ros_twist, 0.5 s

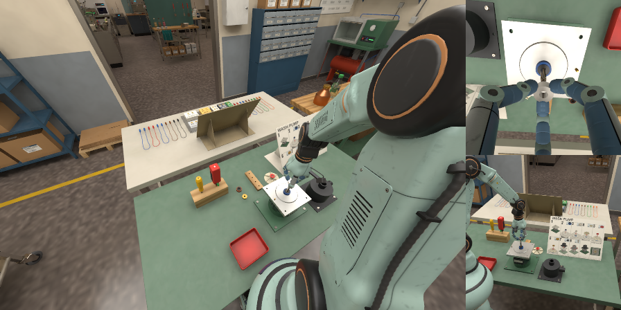R 326 -172 236, 0 -1 -100, 25 97 0, 19, tips 0 -17 146, 15 9 146, -16 9 146. Base. Camera 45 185 790, 66 -22 -72, -31 -95 0

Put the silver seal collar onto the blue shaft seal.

twist: {linear: {x: -0.003, y: -0.001, z: -0.064}, angular: {x: 0.00, y: 0.00, z: 0.00}}
gripper: {position: 0.004}
thumb: {thumb_x: 0.000, thumb_y: 0.000, thumb_z: 0.000}
index: {index_x: 0.000, index_y: 0.000, index_z: 0.000}
middle: {middle_x: 0.000, middle_y: 0.000, middle_z: 0.000}
cmd_vel: {linear: {x: 0.000, y: 0.000}, angular: {z: 0.000}}
